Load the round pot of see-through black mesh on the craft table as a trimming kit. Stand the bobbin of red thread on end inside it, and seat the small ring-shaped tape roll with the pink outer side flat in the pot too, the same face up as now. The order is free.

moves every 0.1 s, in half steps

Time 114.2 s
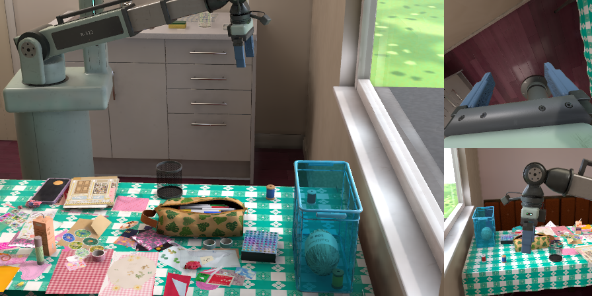C523 R519638753512599506469509405094e489588754

R500500500500500500460
R496502494499502502460
R492504485499506502460
R483510465498514504500
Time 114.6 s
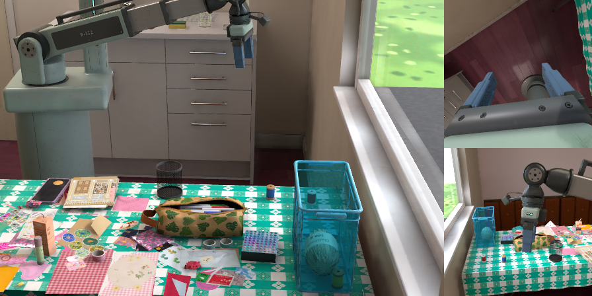C523 R518638751511599505466508406081e488588754

R471516444497522507460
R463520429497528512460
R458524420494534513460
R457524418492534512460
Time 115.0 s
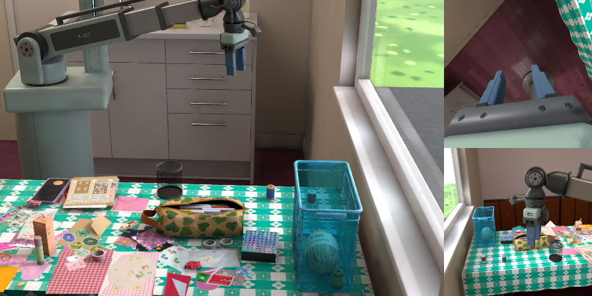C523 R509643735503600500445502416045e485591743

R458524416493534510468
R458524416493534510500
R456524415490536511500
R455524417489536510500
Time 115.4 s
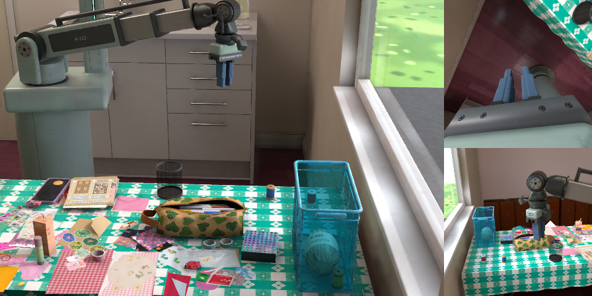C523 R500648716495600494425492434018e481596730

R457524418489534510500
R457524418489534508500
R457522413488534507500
R458522416486532507500
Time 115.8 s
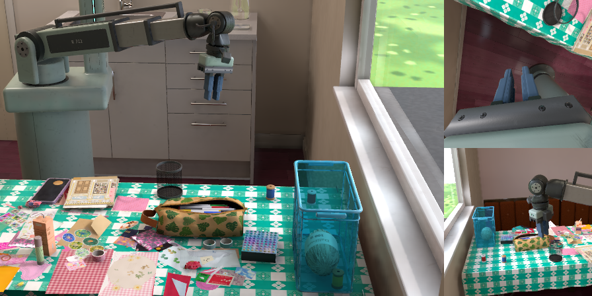C523 R490653698487598488412483456018e477601718

R456524415485534508500
R457524418486534507500
R457522418486532507500
R457522418484532506500
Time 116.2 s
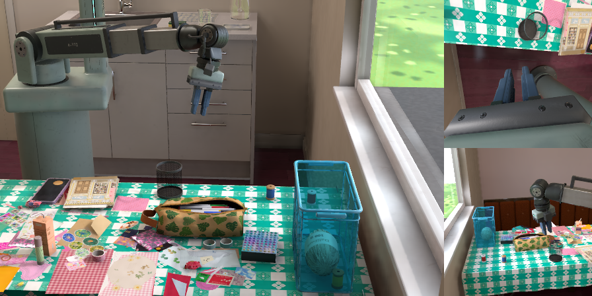C523 R481659680478596483405475482018e473606704

R457522418484532506500
R458522416482532505500
R458522416480532504500
R456522415481532502500
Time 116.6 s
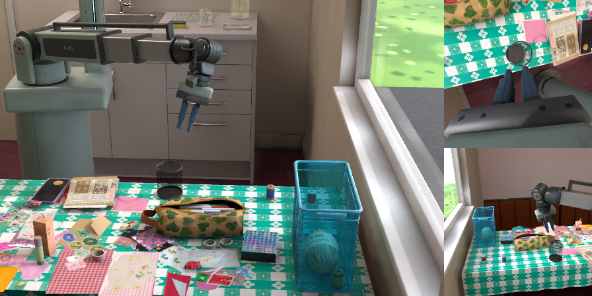C523 R472663663471593477404472506018e469613691

R457522418481532502500
R457522418480532504500
R459522419480530504500
R456522415479530501500
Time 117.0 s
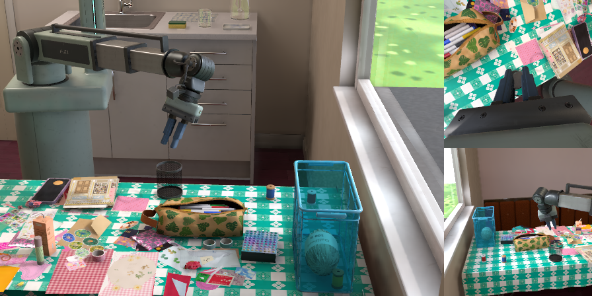C523 R463668645463589472410472533018e466619678

R458522416478530501500
R458522416478530501500
R458522416476528500500
R454524414476528500500
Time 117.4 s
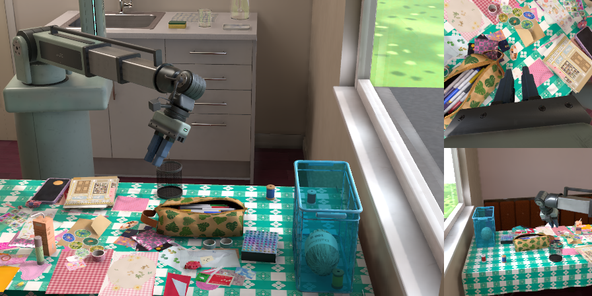C523 R452674625455583466421481558018e461626663

R456526415478528499500
R454530414479526497500
R455534417482524496500
R456540420487520494500
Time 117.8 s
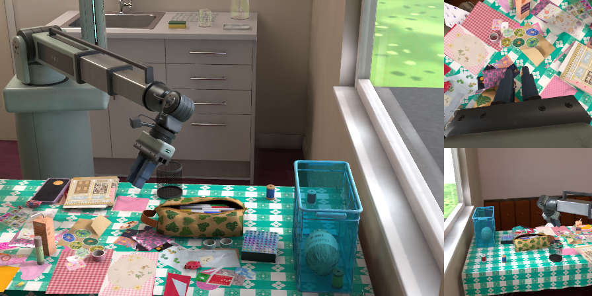C523 R443680608451579464432491573018e456634648

R459544423491516491500
R460550426496512489500
R461552433501508487500
R465552439504506486500
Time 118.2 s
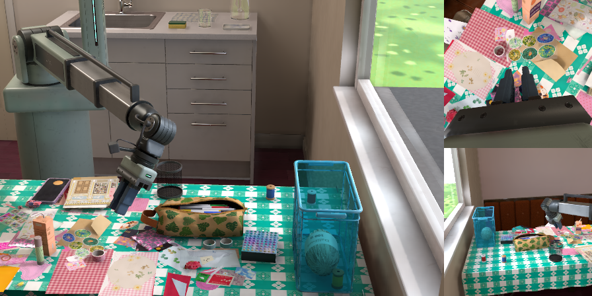C523 R434691591455583467440499580018e447641632

R469550448506502487500
R475542459506500487500
R483526474504500491500
R493514488
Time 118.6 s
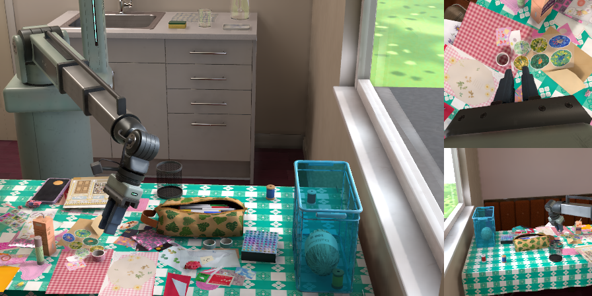C523 R429699583461587471441500580018e439647622

hold
R500502500
R500500500
hold
R497500496
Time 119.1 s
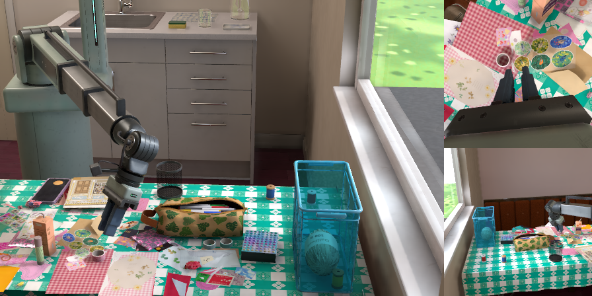C523 R429700583461587471441500580018e439647621

R493500488
R485502475
R479504466
R476508462
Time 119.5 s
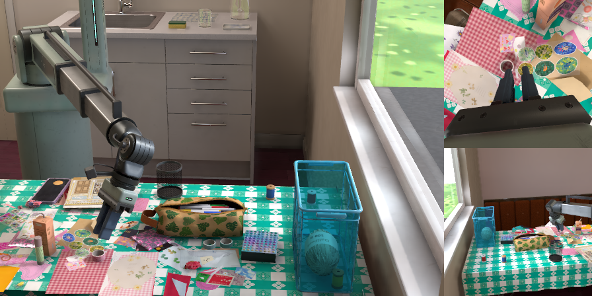C523 R426700578461587471441500580018e436648616

R478510467
R482516476
R493520488
R498520495
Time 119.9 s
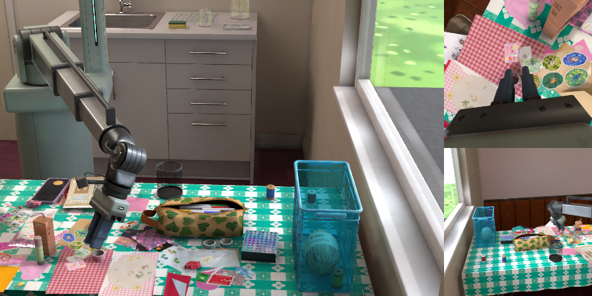C523 R422703573461587471441500580018e433651611

R500518500
R500512500
hold
R500500500500500500497
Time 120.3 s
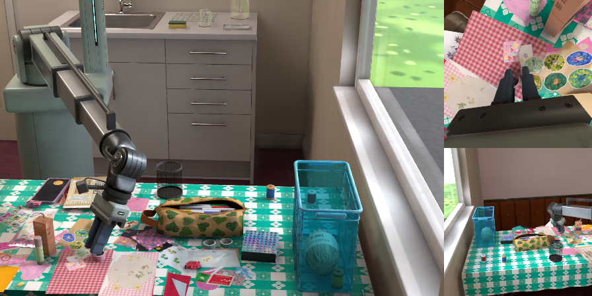C523 R422706572461587471441500580018e433653611

hold
hold
hold
R500500500500500500497
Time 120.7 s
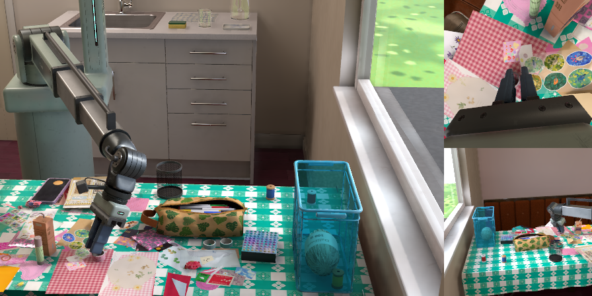C523 R422706573461587471441500580012e433653611

hold
R500500500500500500497
hold
R500500500500500500497
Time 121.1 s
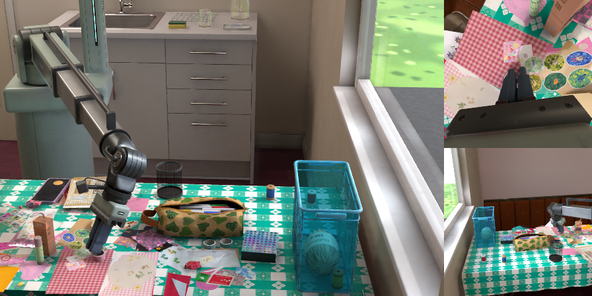C523 R422706573461587471441500580004e433653611

hold
hold
hold
hold
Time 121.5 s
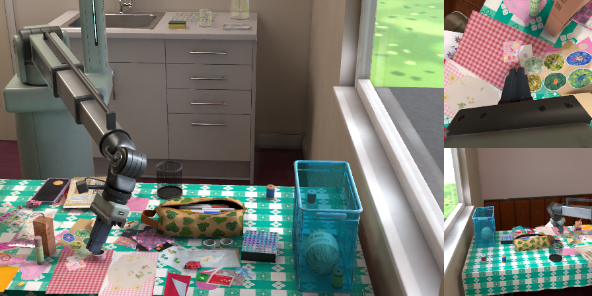C523 R422706573461587471441500580003e433653611

R500490500
R501476503
R502452505
R503432508503500499500
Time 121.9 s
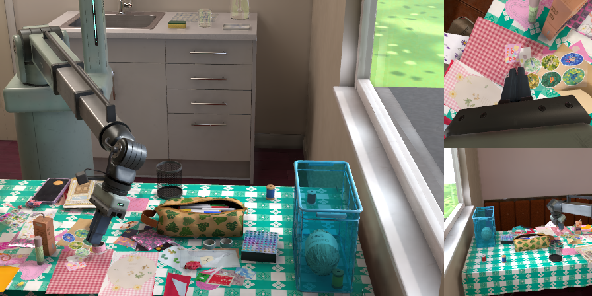C523 R423698573461587471441500580003e434648612

R508420517504496500500
R514420527504488500500
R522432543509478500500
R527452555513472501500
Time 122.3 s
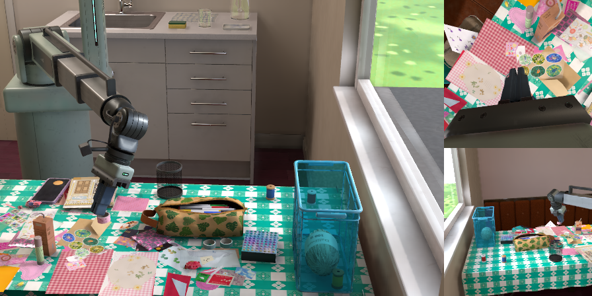C523 R426683581464589472432496573003e434633617

R531468561514468502500
R528482562515466501500
R529492560515466501500
R532494559513466500500
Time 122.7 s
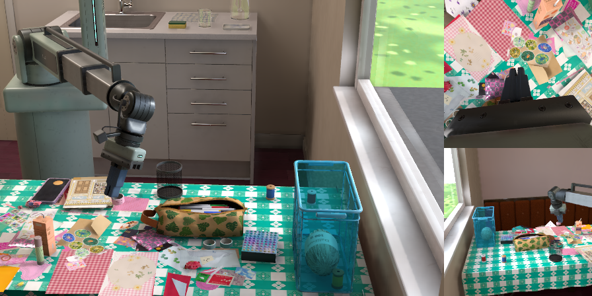C523 R433679594470592473416488552003e436627629

R530494558513466500500
R529494560512466499500
R531496561512464499500
R528496558511466501500
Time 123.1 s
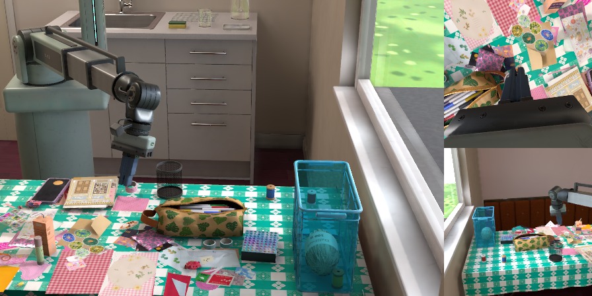C523 R438678605477594474406485531003e438625641

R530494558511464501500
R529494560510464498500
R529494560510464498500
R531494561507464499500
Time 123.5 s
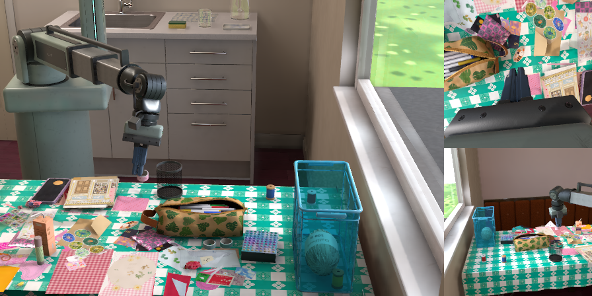C523 R446677620485596476401484500003e439623652

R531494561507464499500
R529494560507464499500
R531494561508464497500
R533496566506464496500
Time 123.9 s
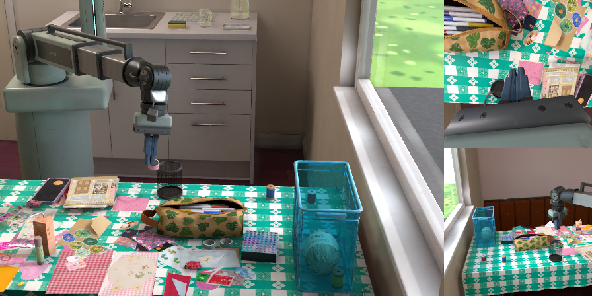C523 R452675633492597478405486473003e441621664

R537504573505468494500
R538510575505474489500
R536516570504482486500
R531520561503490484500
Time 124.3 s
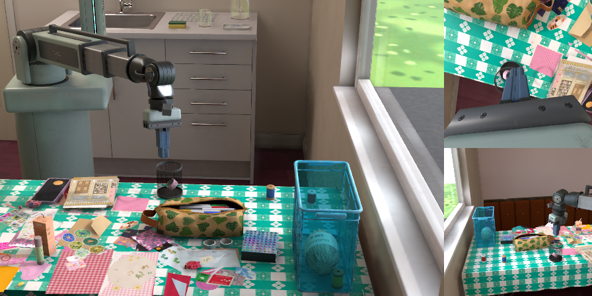C523 R459677647502598479410493457000e441622677

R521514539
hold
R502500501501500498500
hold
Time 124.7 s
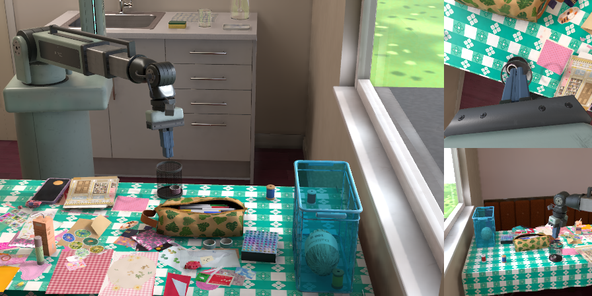C523 R462679652507598481411498455000e441624681

R498500499
R500502500502502501511
R502504505509508500500
R500506509518514500500
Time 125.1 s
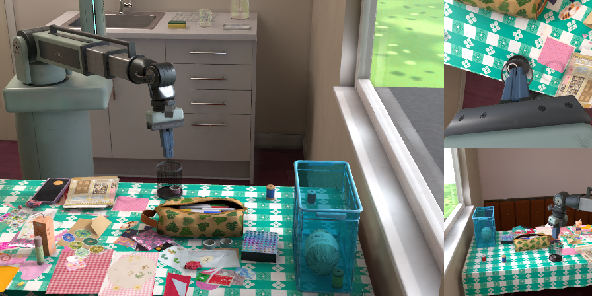C523 R462680653507599485409500459004e441624680

R499508511524520500500
R501508512525522503500
R501508512527524504500
R500508513527524504500
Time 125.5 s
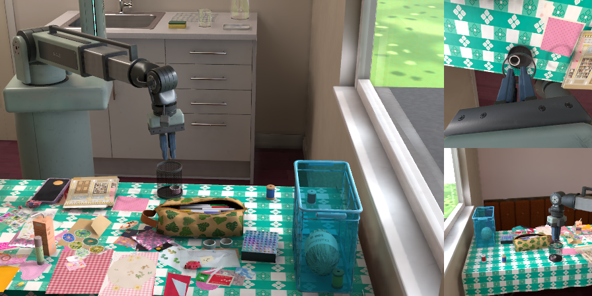C523 R462681655504600503403505475011e443625673

R500508513526524506500
R501508512525522507500
R501508512527522508500
R501514512525520507500
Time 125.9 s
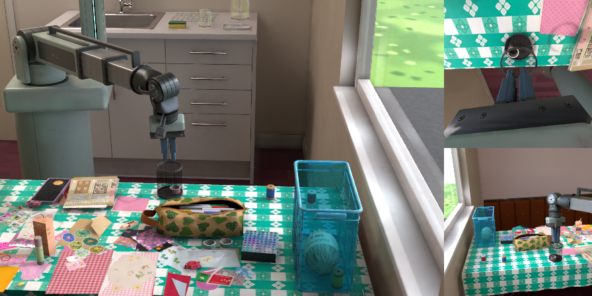C523 R462683658501598522400503493011e445627665

R500526509519516507500
R499536506511510505500
R499546506505506503500
R500550504
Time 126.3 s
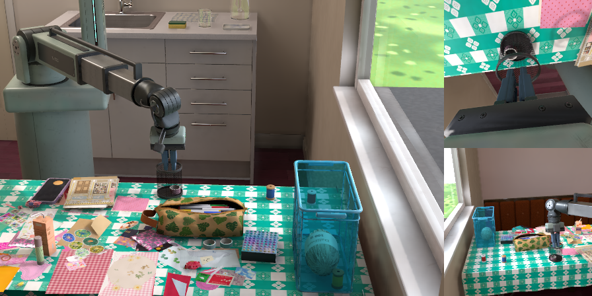C523 R462692659500596530400500500011e446635662

R499550502
R500546500
R500536500
R500524500
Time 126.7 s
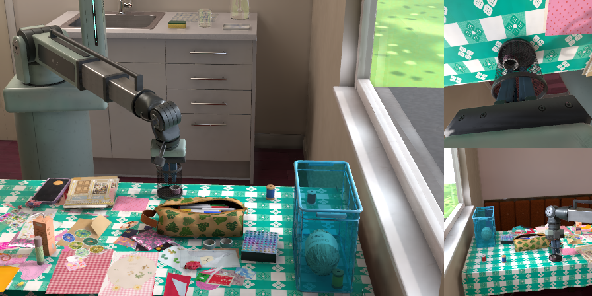C523 R462701660500596529400500500011e446643662

hold
hold
hold
R500506500
R501510503
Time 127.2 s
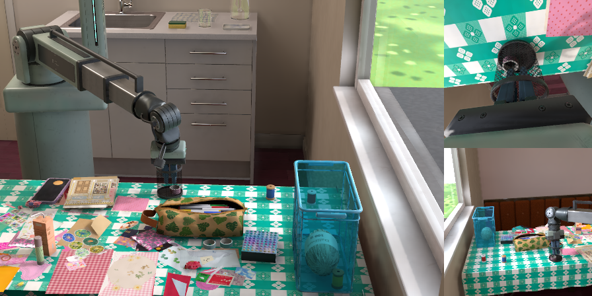C523 R462702660500596529400500500011e446645662

R501514503
R499516502
R499516502
R499512502
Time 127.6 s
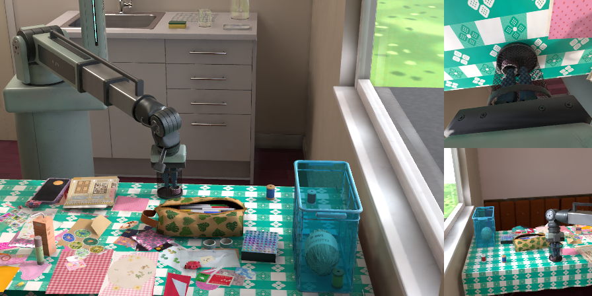C523 R462705660500596529400500500011e446648662

hold
hold
R500500500500500500497
hold
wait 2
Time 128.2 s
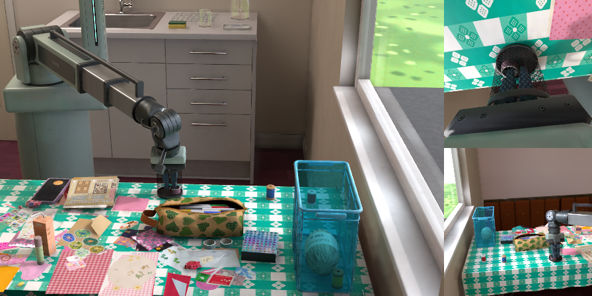C523 R462706660500596529400500500009e446648662

hold
R500500500500500500497
hold
hold
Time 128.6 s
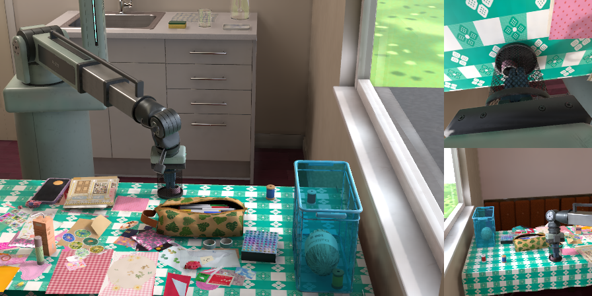C523 R462706660500596529400500500002e446648662

hold
hold
R501492498
R501482498
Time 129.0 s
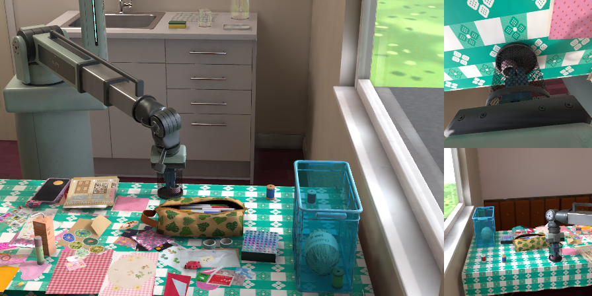C523 R462704660500596529400500500002e446648662

R501464498
R499450497
R498438499
R498430499
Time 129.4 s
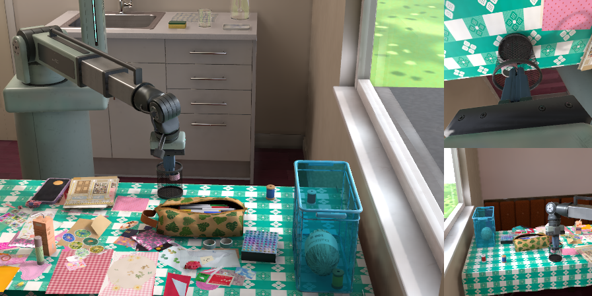C523 R462693660500596529400500500002e446639662

R499432497
R502432496500498500500
R516438494500494500500
R535452492500488500500
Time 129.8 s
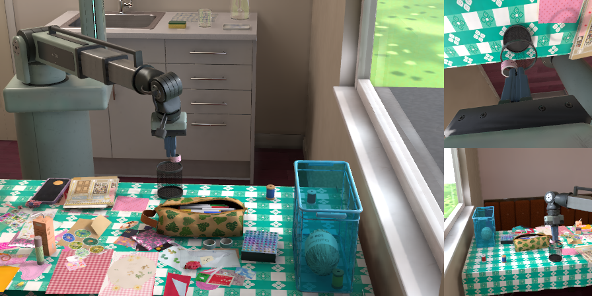C523 R463680659500596529400500498002e448626661

R561480489499480502500
R580508485499472502500
R590522483499470502500
R590526483500470500500
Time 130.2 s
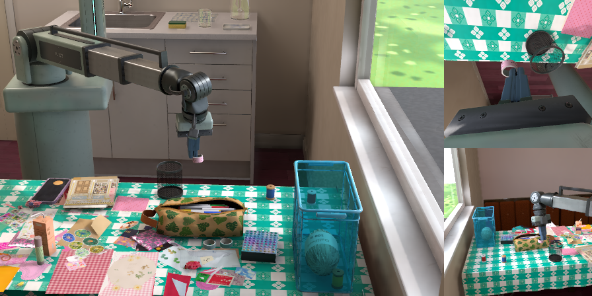C523 R481680655492596528403499477002e465625658

R587528484500470500500
R583528484500472500500
R576532485500476500500
R568540488500480500500
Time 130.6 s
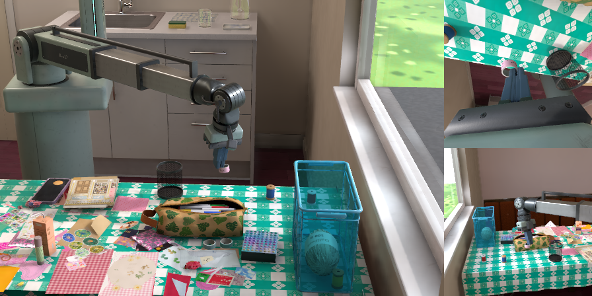C523 R499687652487596526409499458002e486631654

R555548491500486500500
R546552491501488498500
R537554491501492498500
R529552494501494498500
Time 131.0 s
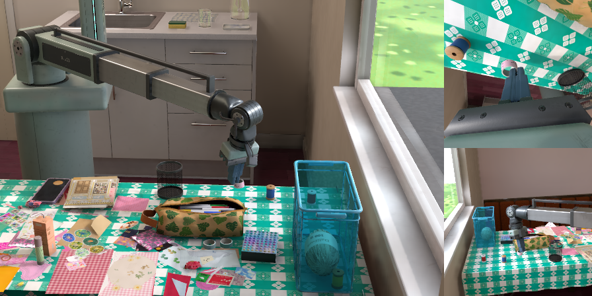C523 R508698650485596525413499451002e497641652

R521544497501496498500
R512538499
R504528500
R501518498500500500514
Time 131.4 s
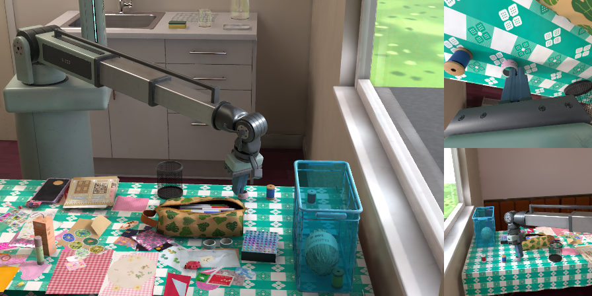C523 R511706650485596525413500450002e500648651

hold
R500502500
hold
hold
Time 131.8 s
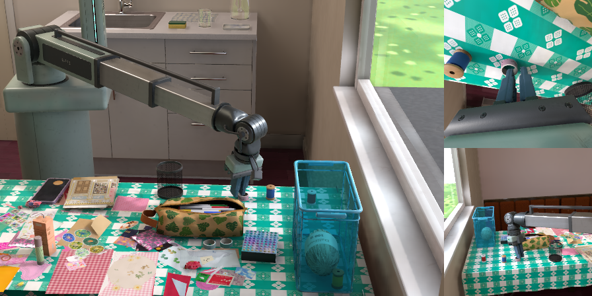C523 R511706650485596525413500450012e500649651

hold
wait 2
R500492500
R502484501502500501529
R508482502511500505500
